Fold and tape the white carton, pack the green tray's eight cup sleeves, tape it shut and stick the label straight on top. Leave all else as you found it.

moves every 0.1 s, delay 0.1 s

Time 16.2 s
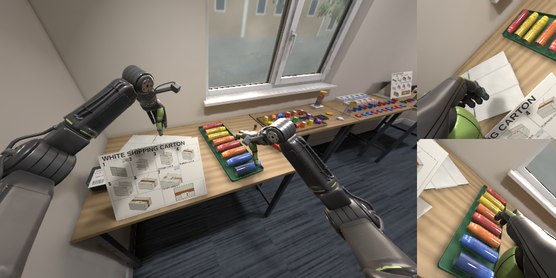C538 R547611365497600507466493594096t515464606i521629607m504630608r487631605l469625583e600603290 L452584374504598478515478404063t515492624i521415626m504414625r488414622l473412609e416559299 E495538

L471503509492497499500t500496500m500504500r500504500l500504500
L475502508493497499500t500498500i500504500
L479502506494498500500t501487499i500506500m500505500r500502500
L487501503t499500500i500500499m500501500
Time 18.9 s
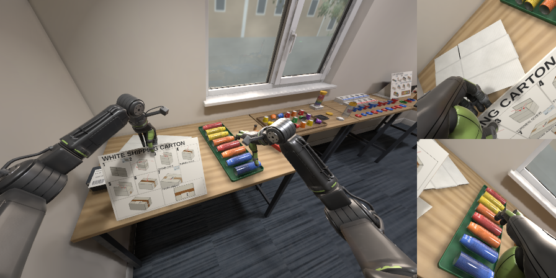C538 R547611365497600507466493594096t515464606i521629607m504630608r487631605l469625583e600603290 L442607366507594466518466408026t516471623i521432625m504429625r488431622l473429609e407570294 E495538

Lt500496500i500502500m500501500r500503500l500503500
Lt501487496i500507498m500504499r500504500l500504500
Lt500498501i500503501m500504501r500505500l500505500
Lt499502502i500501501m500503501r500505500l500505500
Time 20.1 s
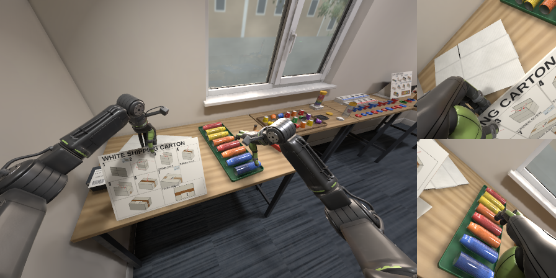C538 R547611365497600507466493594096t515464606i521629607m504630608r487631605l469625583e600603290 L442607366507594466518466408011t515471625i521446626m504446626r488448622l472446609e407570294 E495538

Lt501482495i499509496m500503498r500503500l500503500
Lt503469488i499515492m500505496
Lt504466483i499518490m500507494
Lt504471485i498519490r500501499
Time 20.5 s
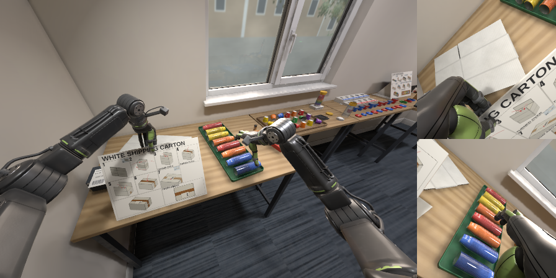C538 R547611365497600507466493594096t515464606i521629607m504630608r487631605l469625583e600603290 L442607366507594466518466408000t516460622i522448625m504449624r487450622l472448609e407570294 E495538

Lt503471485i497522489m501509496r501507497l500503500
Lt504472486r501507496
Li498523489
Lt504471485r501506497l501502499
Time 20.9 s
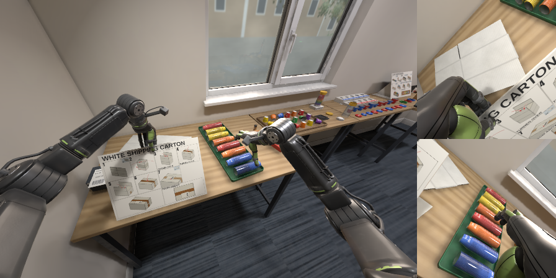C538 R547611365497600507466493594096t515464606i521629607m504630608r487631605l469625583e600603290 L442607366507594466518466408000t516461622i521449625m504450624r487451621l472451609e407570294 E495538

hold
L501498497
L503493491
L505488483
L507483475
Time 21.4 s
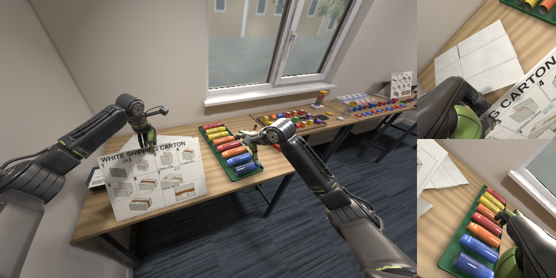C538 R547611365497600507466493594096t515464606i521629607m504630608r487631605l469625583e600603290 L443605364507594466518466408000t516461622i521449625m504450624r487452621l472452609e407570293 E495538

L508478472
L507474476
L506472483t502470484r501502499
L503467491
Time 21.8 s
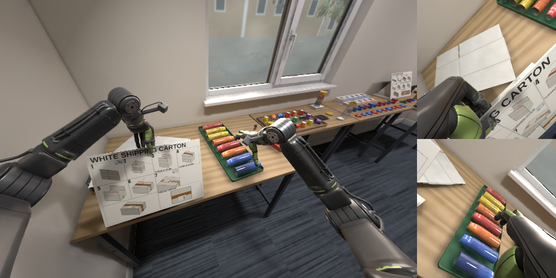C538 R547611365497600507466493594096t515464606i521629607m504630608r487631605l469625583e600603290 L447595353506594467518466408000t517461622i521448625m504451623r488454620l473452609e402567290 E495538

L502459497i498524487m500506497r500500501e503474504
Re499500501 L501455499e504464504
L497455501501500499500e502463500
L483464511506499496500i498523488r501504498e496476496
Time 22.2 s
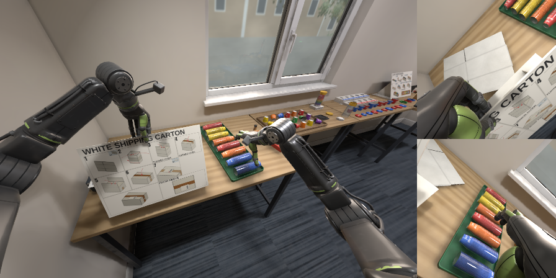C538 R547610365497600507466493594096t515464606i521629607m504630608r487631605l469625583e600603290 L447577353507594467518467407000t516462622i521449625m503450624r487452622l473452609e402553291 E495538

L467473521510498493500e488491489
L458481525510496493500
L456488524507495496500
L458491521504494499500
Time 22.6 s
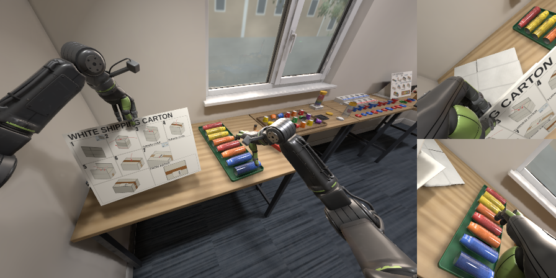C538 R547611365497600507466493594096t515464606i521629607m504630608r487631605l469625583e600603290 L433569362516597479520476405000t516461622i521449625m503451624r488453621l473452609e399551288 E495538

L461495517500493502500
L467497512497492504500
L472497509495493505500
L478497508494494506500
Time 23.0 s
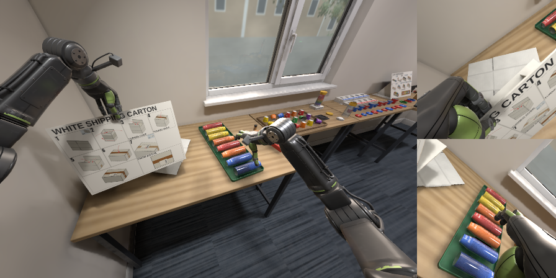C538 R547611365497600507466493594096t515464606i521629607m504630608r487631605l469625583e600603290 L415568370515597479531475408000t516461622i521449625m503451624r488454621l473452609e402547290 E495538

L483497506495495506500
L491498503497497504500
hold
L500498498
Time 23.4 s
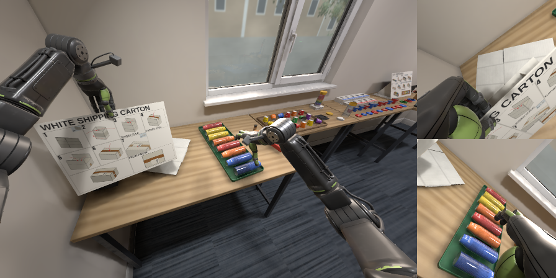C538 R547611365497600507466493594096t515464606i521629607m504630608r487631605l469625583e600603290 L409567372511596474537472411000t516462622i521449625m503451624r488453621l473452609e407544292 E495538

Lt501470484i498524487r500502499
hold
B505502499
B513505498
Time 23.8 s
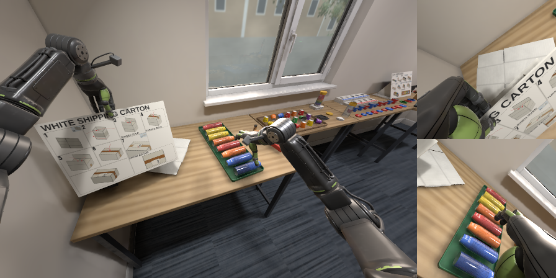C538 R547610365497600507466493594096t515464606i521629607m504630608r487631605l469625583e600603290 L409567372511596474537472411000t516462622i521449625m503451624r487453621l473452609e407544293 E495538

B521508497
B529512497
B537515496
B543517495
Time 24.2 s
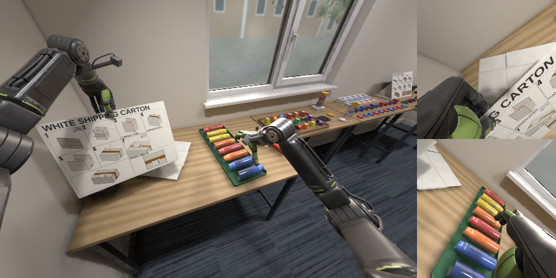C538 R547611366497600507466493594096t515464606i521629607m504630608r487631605l469625583e599603291 L409567373511596474537472411000t515461622i521449625m503451624r487453621l473452609e407544294 E495538

B547518494
B550519494
L501497497 B551519494
B550519494
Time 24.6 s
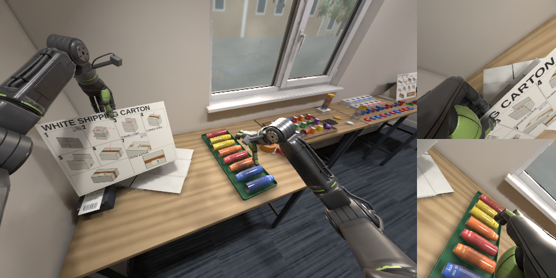C538 R547611365497600507466493594096t515464606i521629607m504630608r487631605l469625583e601603287 L409567372511596474537472411000t515461622i521449625m503451624r487453621l473452609e409544290 E495538

B547519494
B544517495
B539515495
B532513496
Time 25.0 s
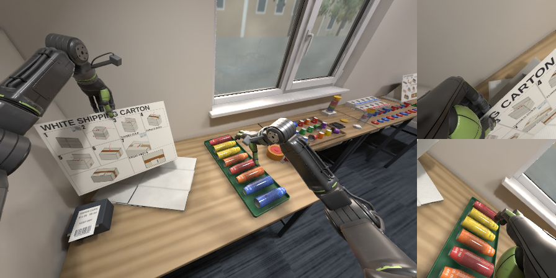C538 R547611365498600506466493594096t515464606i521629607m504630608r487631605l469625583e601603289 L409567372511596474537472411000t515462622i521449625m503451624r487453621l473452609e407544292 E495538

B524510497
B516506498
B507503499
Lt501470485i498525486r501503499
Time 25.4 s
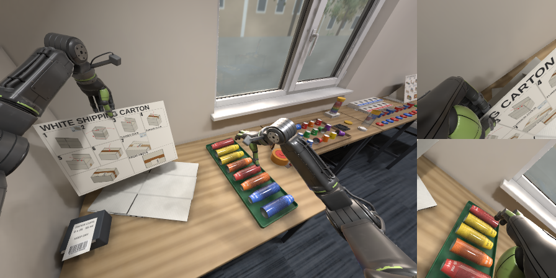C539 R547611364498600506466493594096t515464606i521629607m504630608r487631605l469625583e601602288 L410567371511596474537472411000t515462622i521449625m503451624r487453621l473452609e407544290 E495538

hold
hold
hold
hold
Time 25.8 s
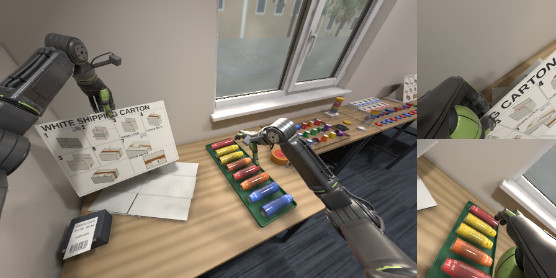C538 R547610365497600507466493594096t515464606i521629607m504630608r487631605l469625583e600603290 L409567372511596474537472411000t515462623i521450625m503451624r487453622l473452609e407544293 E495538

hold
hold
hold
hold
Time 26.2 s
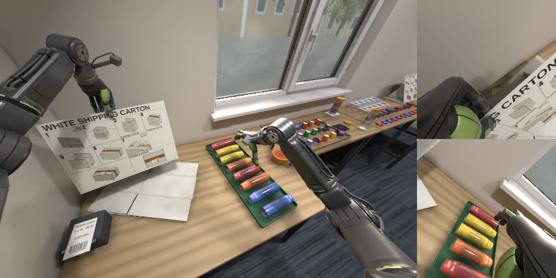C538 R547611365497600507466493594096t515464606i521629607m504630608r487631605l469625583e600603290 L409567372511596474537472411000t515462623i521450625m503451624r487453622l473452609e407544292 E495538

R486505497496501499500t500503503i500497503m500497503r500496503l501498503
R469511496491502497500t500510509i500488510m500488510r500488510l503491510
R458513495490502497500t500512509r500488510
R453513493491501497500t500510508i500488509m500488509r500489509l502490510
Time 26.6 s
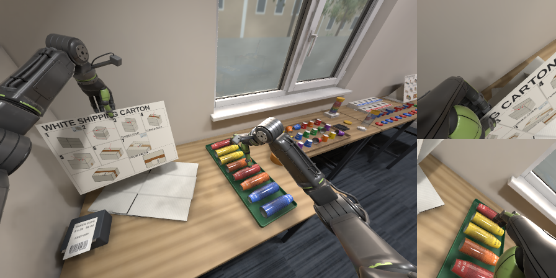C538 R538614364500600498468502595096t515470612i521623613m504623615r487623611l471620590e594603294 L409567372511596474537472411000t515462623i521450625m503451624r487453622l473452609e407544293 E495538

R449515490494500498500t500507504i500495504m500495504r500494504l500496504
R448517488498499500500i500496502m500496502l500496503
R448520487500498500500t500501501i500497501
R448522488501498501500t500506502i500491504m500494502
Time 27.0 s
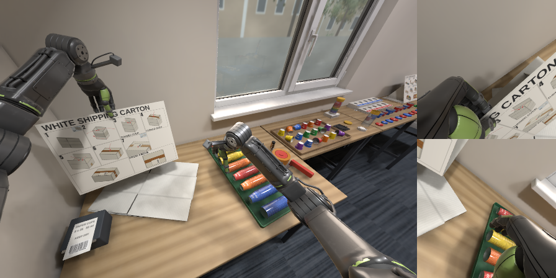C538 R513623359503599490467510594096t515479618i521613619m504615620r487615617l472612597e575606299 L409567372511596474537472411000t515462623i521450625m503451624r487453622l473452609e407544292 E495538

R448522490503498501500t500497498i500500501m500500501
R449523490503498501500t500503501i500501500m500500501
R451523490503497502500t500499499i500504498m500503499
R453522491504497502500t502500500m500501499
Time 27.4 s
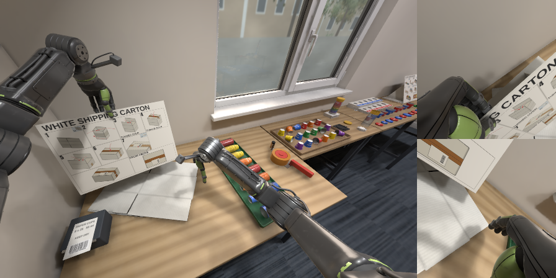C538 R492633356502600493464507593096t515480619i521612621m504613622r487615617l472612597e564609299 L409567372511596474537472411000t515462623i521450625m503451624r487453622l473452609e407544292 E495538

R456520492504498501500t500499499
R460518493503498501500e472500497
R465516493503498501500t499500500e480494502
R470514494503499501500e485488507
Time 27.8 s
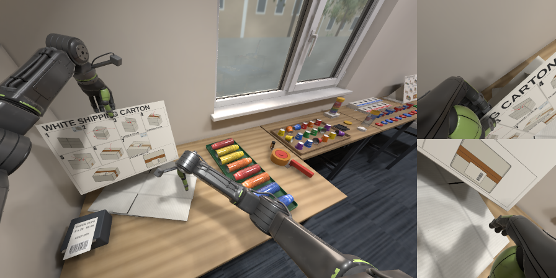C538 R471643353501600499461502592096t515480618i521614620m504614621r487615617l472612597e548610297 L410567372511596474537472411000t515462623i521450625m503451624r487453622l473452609e408544293 E495538

R476511496503499502500e487488507
R480509497e488490505
R489504497501499501500e492494503 Lt500469485r501504498
hold
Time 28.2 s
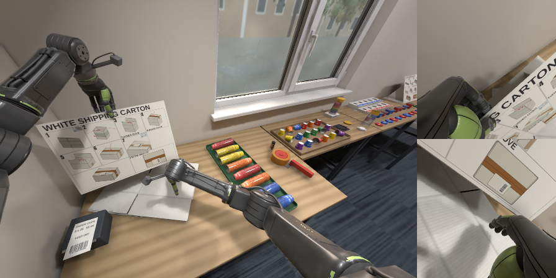C538 R463647352500600501460499591096t515480618i521614620m504614621r487615617l472612597e545607299 L410567372511596474537472411000t515462623i521450625m503451624r487453622l473452609e408544293 E495538

R502498499
hold
hold
R501499499
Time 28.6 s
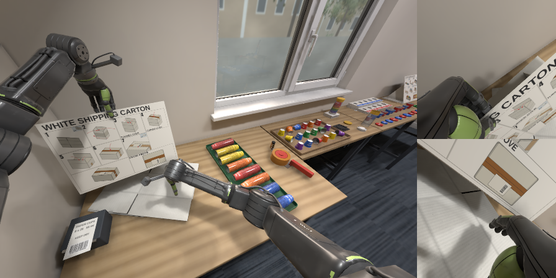C538 R462647352499600502459498591096t515480618i521614620m504614621r487615617l472612597e544606299 L410567372511596474537472411000t515462623i521450625m503451624r487453622l473452609e408544293 E495538

R502499499
R502499499
hold
hold
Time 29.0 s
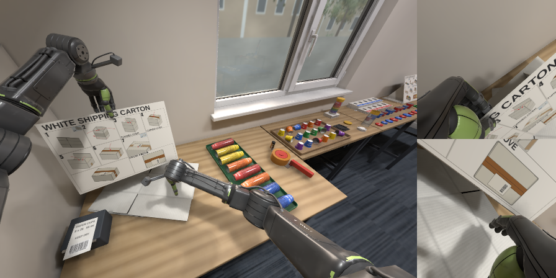C538 R463647352499600502459498591096t515480618i521614620m504614621r487615617l472612597e545607299 L410567372511596474537472411000t515462623i521450625m503451624r487453622l473452609e408544293 E495538

R501510499e500498501
R501522499e500497502
R502526499e500498502
R501525499e498498502
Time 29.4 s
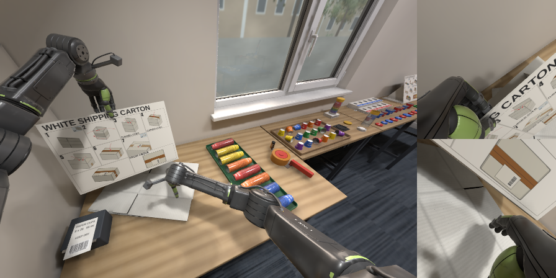C538 R463656352499600501459498591096t515480618i521614620m504614621r487615617l472612597e545606300 L410567372511596474537472411000t515462623i521450625m503451624r487453622l473452609e408544293 E495538

R501522499e497496502
R501517498e496495503
R501513498e496496502
R501511498e496498501
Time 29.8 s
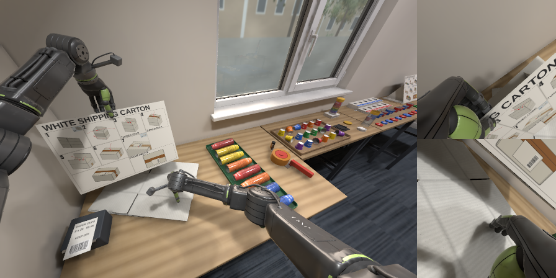C538 R463664352499600502459498591096t515480618i521614620m504614621r487615617l472612597e545605300 L410567372511596474537472411000t515462623i521450625m503451624r487453622l473452609e408544293 E495538

R501507499e496497501
R501505499e496497501 Lt500469484i498525485m502506497
Re496498501
Rm501501500
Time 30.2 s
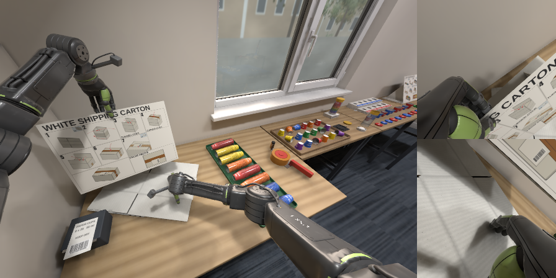C538 R462666353498600503459496591096t515480618i521614620m503614620r487615617l472612597e544604302 L410567372511596474537472411000t515462623i521450625m505451624r487453622l473452609e407544293 E495538

R502504499t500504501i500498501m501500500 Lm500504499
Rt500508503i500496502m501499501
Rt500511504i500494502m501498501
R502505499t500511504
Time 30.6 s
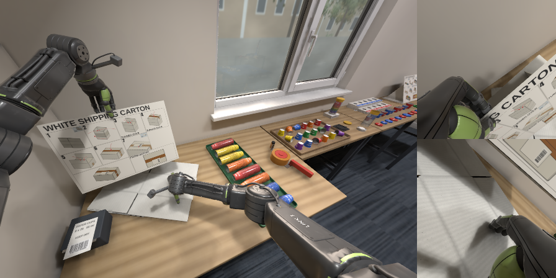C538 R462666352498600503459497591096t515481619i521611621m503614620r487615617l472612597e544603302 L410567372511596474537472411000t515462623i521450625m505450625r487452622l473452609e408544293 E495538

Rt500510503
R504506501499499499500t500508502i500499500
R506506504499498499500t500507502 Lt501469484m500505497
R509506507499497499500t500506501m501500501
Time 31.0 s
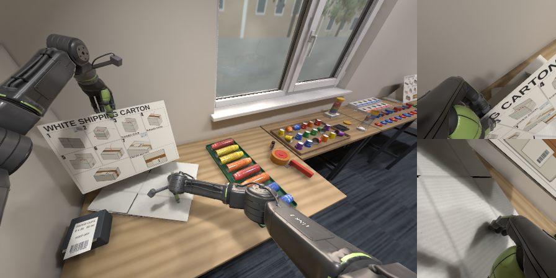C538 R462666354498600502458497591096t516483620i521609621m504612620r487615617l472612597e544603302 L410567373511596474537472411000t515462623i521450625m504450625r487452622l473452609e408544294 E495538

R511506510499496499500t499505501
R513507512499496499500
R514507513500497499500t498505502i500500501
R516507514500497499500m498501501
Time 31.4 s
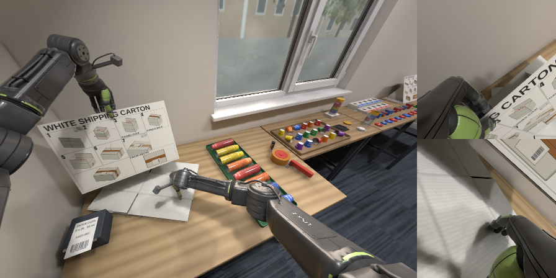C538 R465666358498600502453497588096t519484620i521609621m506612620r487615617l472612597e546602304 L410567373511596474537472411000t515462623i521450625m504451625r487452622l473452609e408544294 E495538

R516507514500496499500i500499501r500495503l500495504
R516506514500495499500t495504501i499500500r500494504
R516507514500495498500t495502500i500501499m499500500r500495503
R516507513500496498500t495500500i500502499
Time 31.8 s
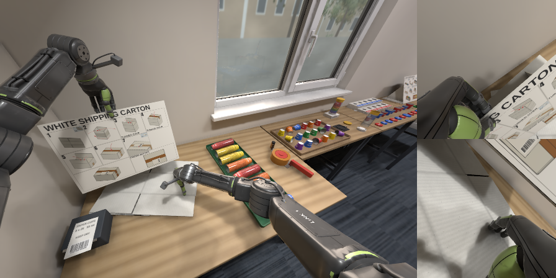C538 R469666363498600502446497584096t521483620i521610621m505614620r487610620l472607600e548600305 L410567373511596474537472411000t515462623i521450625m504451625r487452622l473452609e408544294 E495538

R516507512500497499500t494499499
R516506512500497499500i499502499m499500501
R515506511500496499500
R512506509499497499500t497503501i499499500m498498501r500505497l500505496
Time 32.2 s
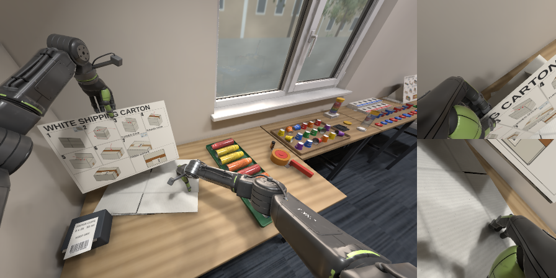C538 R473666368498600502442497582096t517481619i521612620m506616619r487609620l472607601e549599306 L410567373511596474537472411000t515462623i521450625m504451625r487452622l473452609e408544293 E495538

R510506506499498499500t498507503i500497502m498497502
R508506503t498510503i500496502m498496502
Rm498496502
Rt497506502i500499500
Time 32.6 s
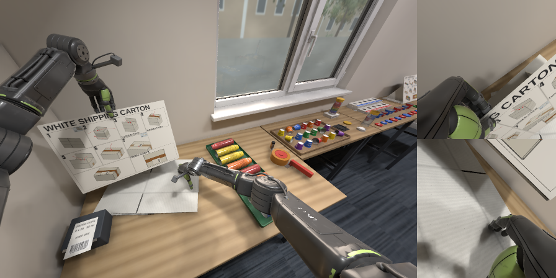C538 R474666370498600502440497580096t518483620i521610621m506615620r487614618l472611597e549598306 L410567373511596474537472411000t515462623i521450625m504450625r487452622l473452609e408544294 E495538

R506507500t497503501m498497502
R502499499500500500500t497501500i500502499m498498501
R504497499500500499500t497500500m498499501
R505495498t498498499
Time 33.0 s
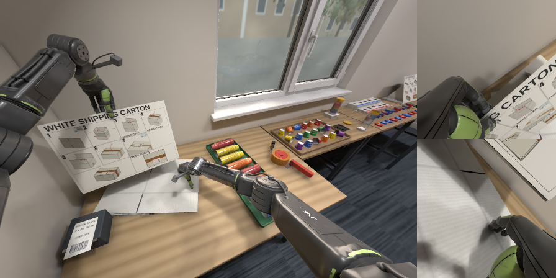C538 R474665370498600502440497580096t516484620i521611621m505614621r487614618l472612597e550598306 L410567373511596474537472411000t515462623i521450625m504450625r487452622l473452609e408544293 E495538

R507488492i500501499
R507480484500498500500t500502501i500498501m500499501r500494504l500494505
R503477470502488501500t500515504i499492503m500495501
R498479456504478502500t500529506i499485505m500491502e532497502
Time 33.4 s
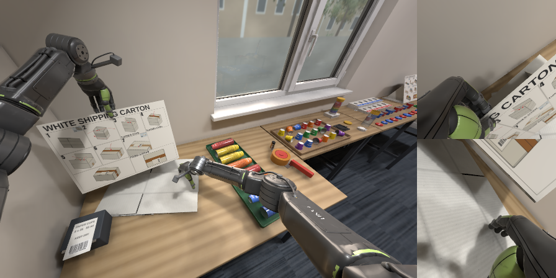C538 R476659363498600503434496575096t515487621i521609621m504612622r487610621l472607600e560597307 L410567372511596474537472411000t515462623i521450625m504451625r487452622l473452609e407544292 E495538

R494487459504479501500t500499501i500498502m500494504r500493501l500494503e521497501
R495494479502489501500t500497500i500500501m500498502r500496500l500497502 Lt502469484i498524486
Rt500509502i500494502m500495502r500496500l500497502
R500500499t500497500i500499501m500496501l500500501
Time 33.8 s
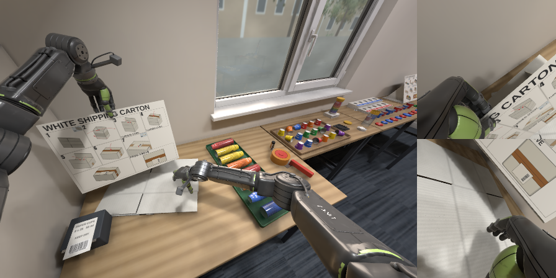C538 R474655353495600507421492561093t515496625i521603625m504605625r488604621l472603603e566597307 L409567372511596474537472411000t515462623i521450625m504450625r487452622l473452609e407544293 E495538

Rt500496500i500499501m500496501r500498500l500498501
Rt500491498i500502500m500499500r500499500l500499500
R501498498l500501499
R495494487501495500500
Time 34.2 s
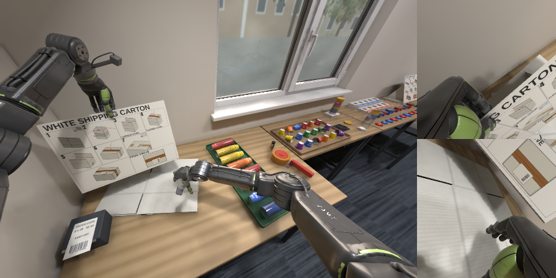C538 R474655353495600506421493561096t515491624i521602625m504602625r488603621l473598605e566597307 L410567372511596474537472411000t515462623i521450625m504450625r487452622l473452609e407544292 E495538

R486489472503487500500
R474492464504482500500
R463499463504481498500
R457504469503482497500
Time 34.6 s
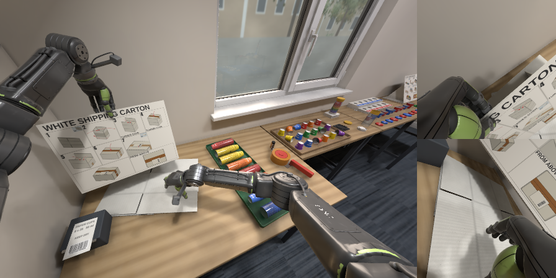C538 R463653339495599510409491540095t515492624i521602625m504602625r488603621l473598605e560597307 L409567372511596474537472411000t515462623i521450625m504450625r487452622l473452609e407544293 E495538

R455505477502485497500t500499500
R457505484502488497500e454493497
R462503490502490498500e456492495
R468502494501492499500
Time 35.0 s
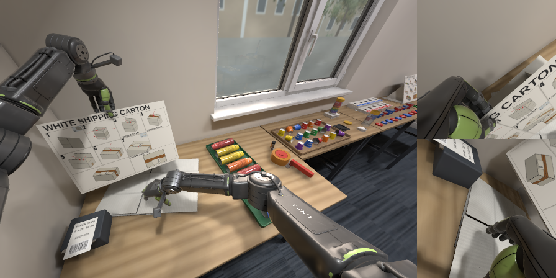C538 R446656333498599512403495523096t515491624i521602625m504602625r488603621l473598605e546595307 L410567372511596474537472411000t515462623i521450625m504450625r487452622l473452609e408544293 E495538

R474501495501494499500
R484500497501496499500
R494499498
hold
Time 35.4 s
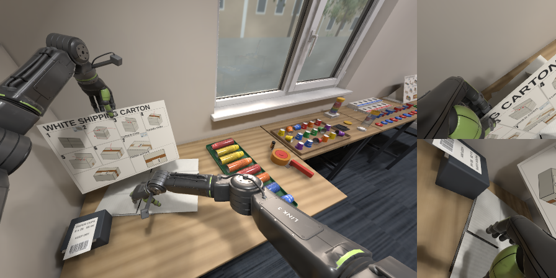C538 R436657331499599513401497515096t515491624i521602625m504602625r488603621l473598605e532593303 L410567372511596474537472411000t515462623i521450625m504450625r487452622l473452609e408544293 E495538

hold
hold
hold
R503506501
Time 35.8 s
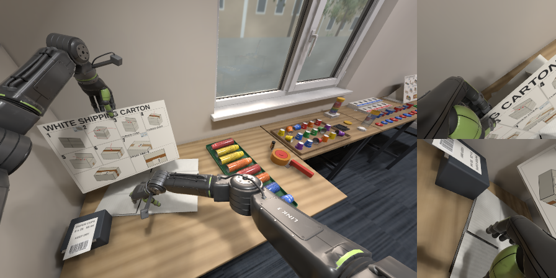C538 R436657331498599513401497515096t515491624i521602625m504602625r488603621l473598605e532593303 L410567372511596474537472411000t515462623i521450625m504450625r487452622l473452609e408544293 E495538

R504513503500499500500
R503515502
R502512500
R501509499 Lt503469484r501505497
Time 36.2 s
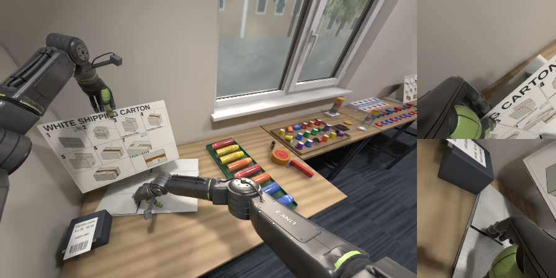C538 R437663333499599513401497514096t515491624i521602625m504602625r488603621l473599605e531595301 L410567372511596474537472411000t515462623i521450625m504450625r487452622l473452609e408544293 E495538

R501508498
R502509498
R503510499t501503501m500501500
R504512499t502504502i501501500
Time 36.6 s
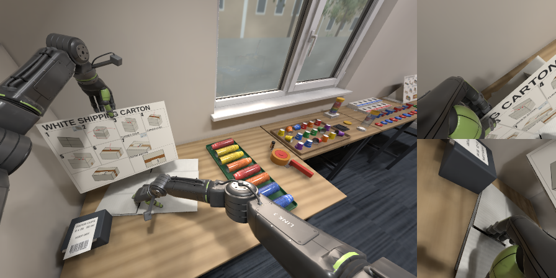C538 R435664333498599513401497514096t513488623i520602626m504601625r488603621l473599605e528597301 L410567372511596475537472411000t515462623i521450625m504451625r487453621l473452609e408544294 E495538

R505513499t503505502
Rt503507503m501503501
Rt504508503
Rm501504501
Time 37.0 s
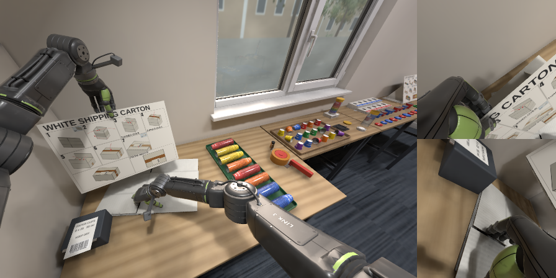C538 R435664334498599514401496514096t513488623i521602625m504601625r488603621l473599605e528597300 L409567373511596474537472411000t515462623i521450625m504451625r487453621l473452609e408544294 E495538

R505513499t504509503
Rt505509503
R506513500t505510503m501505501
R508511502t505511503
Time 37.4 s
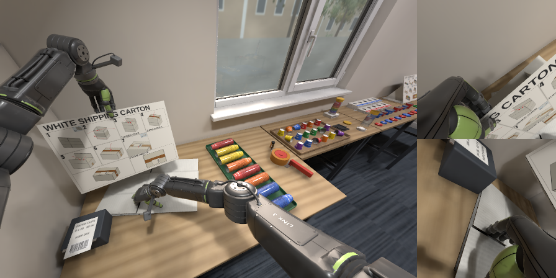C538 R435664334498599514401496514096t514488623i521603625m504601625r488603621l473599605e527597301 L409567373511596474537472411000t515462623i521450625m504451625r487453621l473452609e408544294 E495538

R511509506t505512503
R513508509499499500500m500504500
R516507512m499502500
R518507514500499501500t499509502m498499500
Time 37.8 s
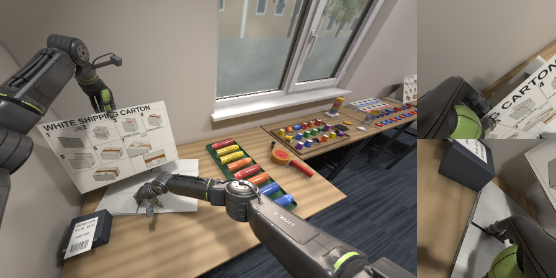C538 R437664336499599512401498513096t522493625i521603625m506607625r488603621l473599605e529596301 L410567373511596474537472411000t515462623i521450625m504451625r487453621l473452609e408544294 E495538

R519507515501498501500t494506501m498496501
R520507515501497501500t492504501i499498500m498494501
R521507516501497501500t489501500
R520506515501496501500t487499499i499499500m500495500
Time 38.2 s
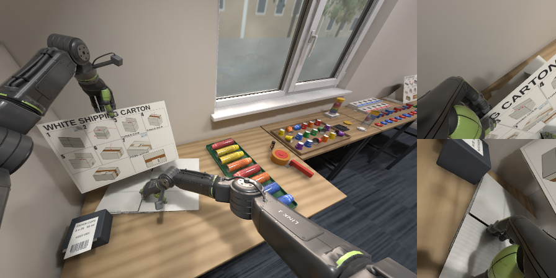C538 R444663342498599512400497509091t523498626i521602625m504605625r488603621l473599605e533596303 L410567373511596474537472411000t515462623i521450625m504451625r487453621l473452609e408544294 E495538

R519506514501495501500t487498499
R519506512501495501500t489497498m500496500
R518505509501495500500t493497499i501500501m500496501
R518505507501495500500t496497499m500495501
